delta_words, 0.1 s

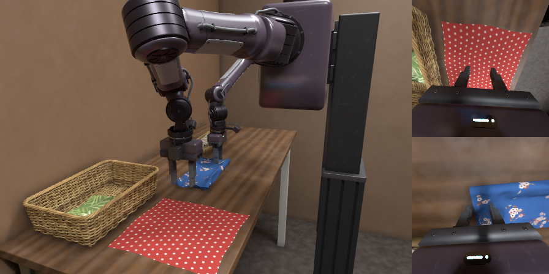R 42 471 1232, -1 100 -3, -35 -3 -94, 41. L -74 358 772, 0 100 0, 92 0 -39, 47. Base. Camera 489, -1 29 96, 100 3 0

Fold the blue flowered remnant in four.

R down 5 away 1 tipaway 0 L right 0 B500500500
